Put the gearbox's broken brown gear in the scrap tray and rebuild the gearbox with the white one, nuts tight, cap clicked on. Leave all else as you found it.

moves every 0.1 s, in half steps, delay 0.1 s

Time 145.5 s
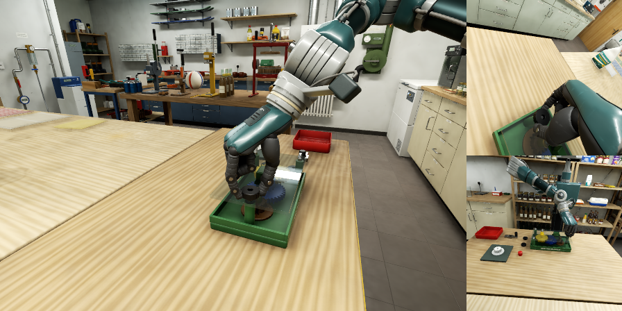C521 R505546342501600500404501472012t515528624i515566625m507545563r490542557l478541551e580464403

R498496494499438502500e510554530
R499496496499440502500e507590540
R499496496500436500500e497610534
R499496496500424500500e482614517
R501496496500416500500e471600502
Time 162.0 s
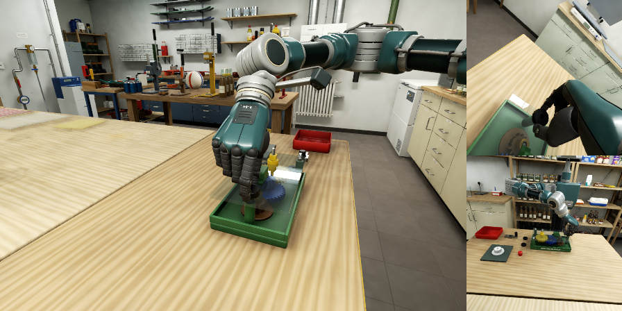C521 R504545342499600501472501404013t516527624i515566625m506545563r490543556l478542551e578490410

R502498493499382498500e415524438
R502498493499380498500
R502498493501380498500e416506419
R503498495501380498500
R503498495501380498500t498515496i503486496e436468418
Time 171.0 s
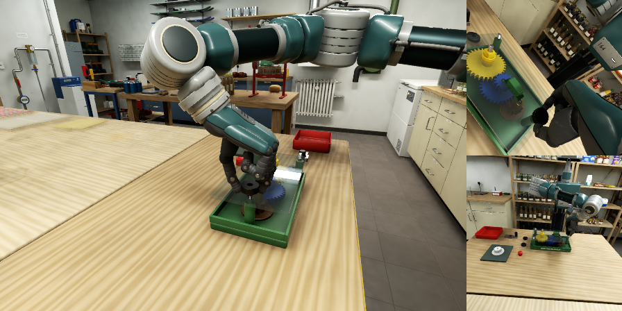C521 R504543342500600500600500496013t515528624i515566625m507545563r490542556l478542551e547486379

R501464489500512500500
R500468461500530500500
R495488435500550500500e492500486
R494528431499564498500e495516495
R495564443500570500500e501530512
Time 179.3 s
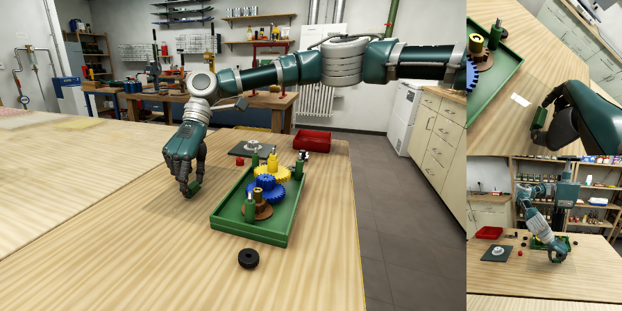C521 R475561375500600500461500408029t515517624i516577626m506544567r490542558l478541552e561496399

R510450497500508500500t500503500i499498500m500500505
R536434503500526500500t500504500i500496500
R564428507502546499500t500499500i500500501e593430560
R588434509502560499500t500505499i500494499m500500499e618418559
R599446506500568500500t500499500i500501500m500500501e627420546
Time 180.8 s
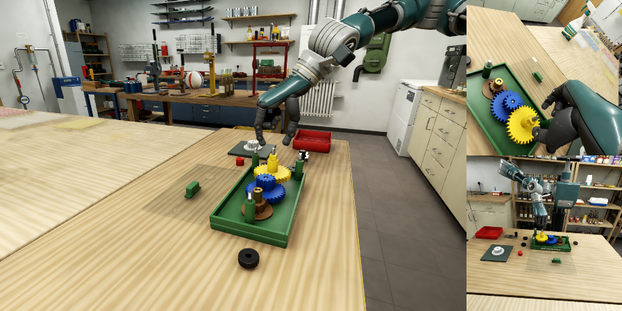C521 R521536380499600500400499500021t515522624i515572626m506543575r490540566l479539559e617465415

hold
R501510498
R503530495e497528511
R502544493e494544516
R503548495i500499500e494546516
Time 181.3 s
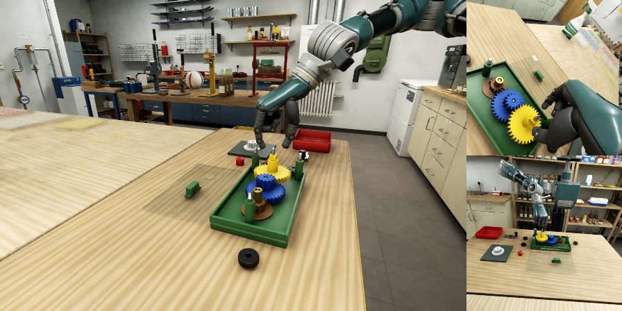C521 R521539380500600500400500500021t515522624i515572626m506543575r490540566l479539559e616467416

R501542496t500505500i500494500e495538514
R501532496e496530509
R501518498i500494500
R503508495t500504500i500494500
Ri500494500
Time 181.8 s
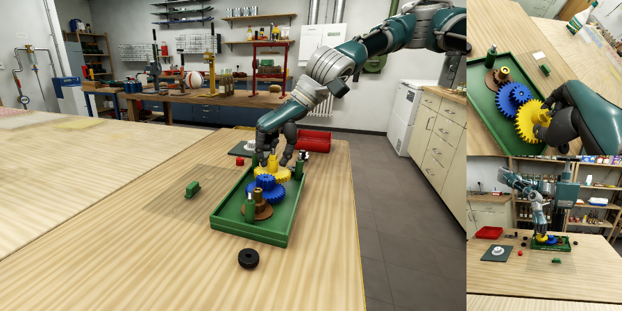C521 R521549380500600500400500501014t515526624i515567626m506543574r490540566l479539559e614476419

R501500496t500504500i500498499
Rt500504500i500499499
Rt500504500
R503500495500500500500t500502499i501494499
Rt501508498i502487497m500500497r500500498l500500498
Rt501514495i503481494r500500497l501500497
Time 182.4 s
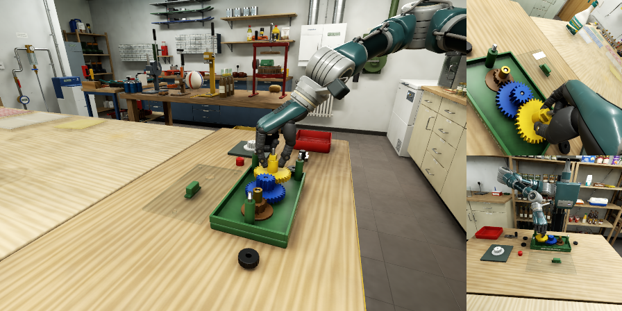C521 R521549380500600500400500501009t515530624i515565626m506544574r490540566l479539559e614476419

R501488496t501515495m500500497
R503468495t501516495i502482494m500500497r500500497l501501497e511510503
R503450495m500500497r500500497e518514505
R501444498t502513496i502484495m500500497l500500498e516510504
R501442498t502514496i503482494m500500497r500500497l500500498e513502501
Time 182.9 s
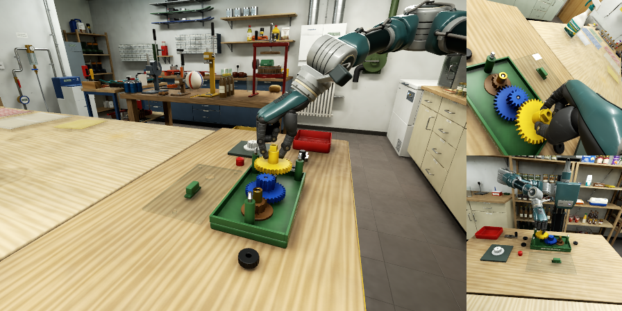C521 R521543380500600500400500500007t514531624i515563626m506544570r490540561l479540555e616478419

R501440498t502512496i502484495m500500497l500500498e512492499
R497444488t502507498i502489497m500500497r500501497l500501498e501482496
R491450475t501506499i501491498m500500497l500501498
R479466452t501507498i501492498m500500497
R462484423t500509498m500501498r499501499l500501499
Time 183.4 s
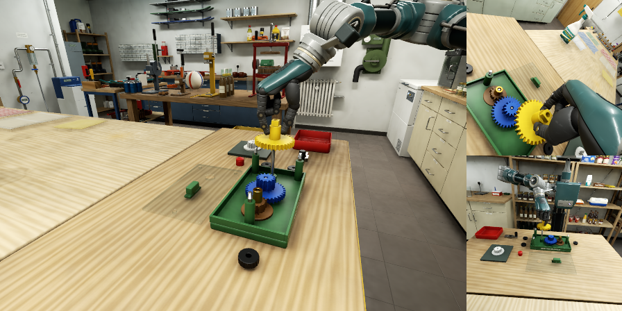C521 R519528376500600500400500501009t516529624i515562626m507544565r490541557l479541552e616474418

R456502406t501511497i502490497m500501498e411458470
R455510402t501513496i502488496r500501499e407460463
R457514402t501514496i502487496r500502499e406470459
R457518404t501516495i502485495e407480455
R458524406t502517495i503483494e408488451
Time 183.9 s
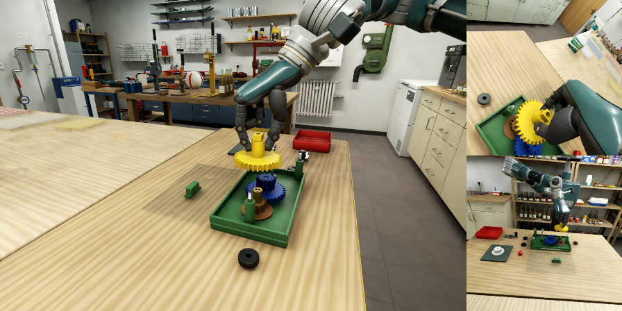C521 R507530351500600500400500501009t515530624i515562626m507545563r490543556l478542551e592464410

R458526406e409496446
R458528406e411502441
R458532408e414510436
R459538410e420516435
R462544413e423524432
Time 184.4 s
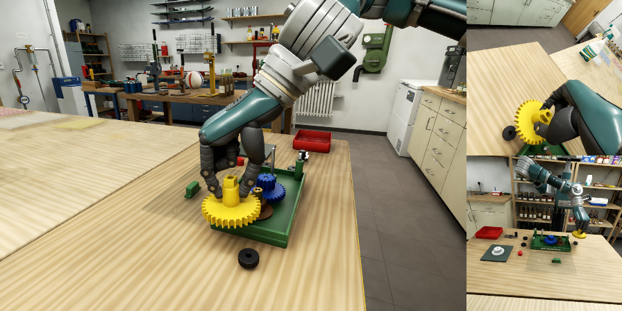C521 R495538327500600500400500501008t516530624i516562626m507545563r490543556l478542551e567462393

R464548421e433530435
R468554428e440536440
R476556444e451540451
R486554462e466538468
R493546481e478530481
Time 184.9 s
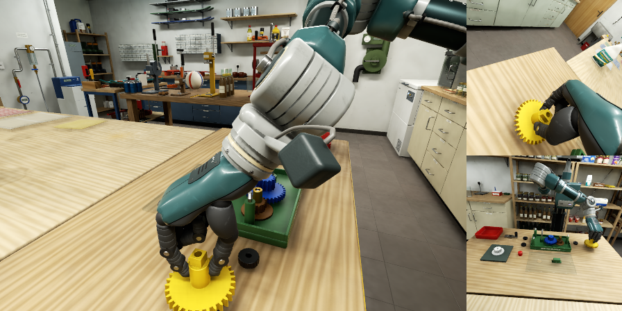C521 R486553308500600500400500501008t516530624i516562626m507545563r490543556l478542551e550471376

R498534492t502516495i502484494
R501518498t501508498i501492498
Rt500499500i500501500
hold
Rt500498500i500501500
Rt500498500i500502500
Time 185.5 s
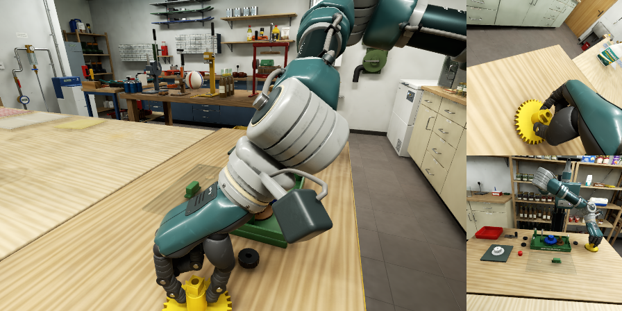C521 R486559307500600500400500501012t516528624i516564626m507545563r490543556l478542551e546475373

Rt500497500i500503500
Rt500493500i500508500m500499505r500500503l500500502
Rt500494500m500498507r500498506l500499503
Ri499505500m500498507r500499504l501497504
Rm500500506r500498505l501498505
R501484498m500500504r500499504l500500503
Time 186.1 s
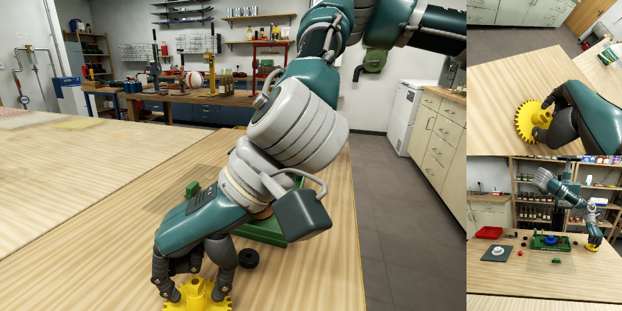C521 R486559307500600500400500501021t515521624i515572626m507543570r490542561l479540555e546475373

R502462499t500501500m500501503r500498503l500500503
R510444514500502500500t500495500i500505499r500500502
R520438536500504500500t500493500i500507499r500500502e536458534
R531446562500508500500i500506500l501500501e549460549
R543464582500514500500e557474563
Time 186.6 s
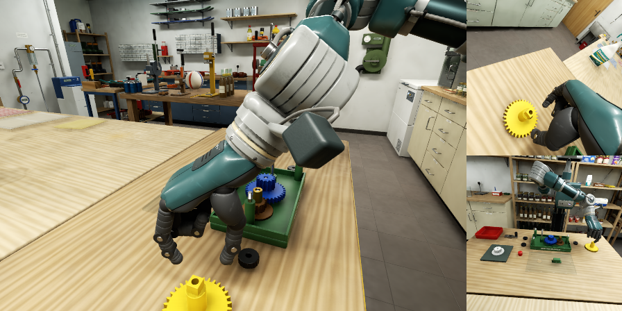C521 R488547312499600500400499503029t515516624i515578625m507544574r490540565l478539558e551469377

R548480591499518498500l500500501e562484568
R548486593499518498500e565488565
R548490593502518499500e569494564
R548492593502518499500e573498561
R548496593500518500500m500500501e576504558
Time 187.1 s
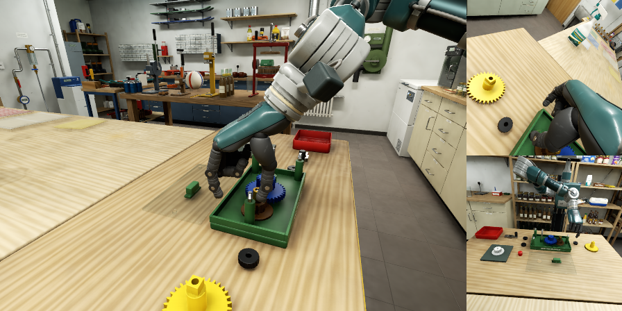C521 R501542338500600500402500519032t515514624i515579626m507544574r490540566l478539559e569464395

R548500593500518500500e579508555
R544502585502518499500
R539504574501518498500
R531506560501514498500
R522510544502510499500
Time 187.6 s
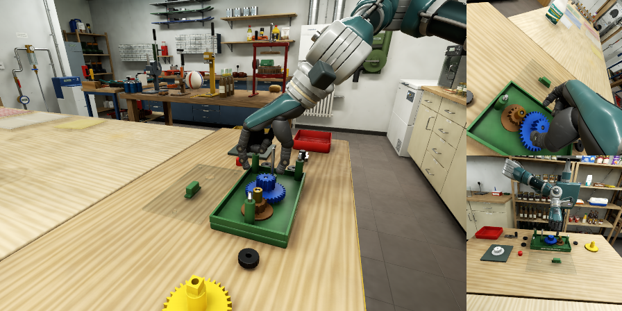C521 R513542361500600499406500535032t515514624i515579626m507544575r490540566l478539560e589466409

R513510525502508499500
R506504507500504500500
R501500498
hold
hold
R501508498
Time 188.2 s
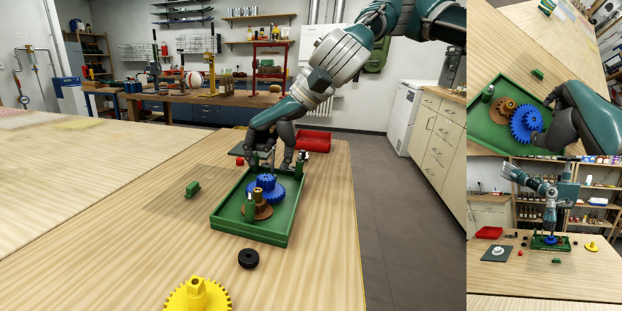C521 R515544366500600500408500539032t515514624i515579626m507544575r490540566l478539560e594469413

R501522496e491504498
R500532494
R500536494t500501500i500499500
R501534498t500505500i500495500e492532508
R502524499i500495500
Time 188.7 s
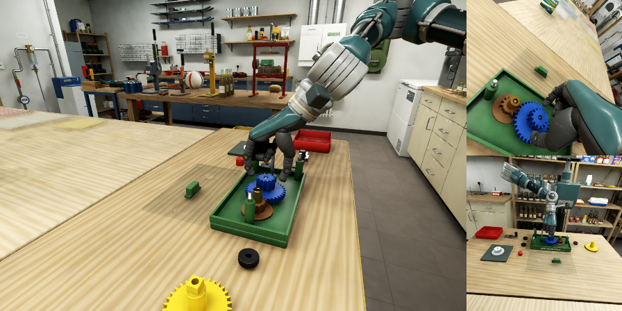C521 R515550366500600500408500539032t515514624i515579626m507544575r490540566l478539560e592471412

R501514498t500505500i500495500
Rt500504500i500494500
Rt500504500i500494500
Ri500494500
Rt499504500i500499499
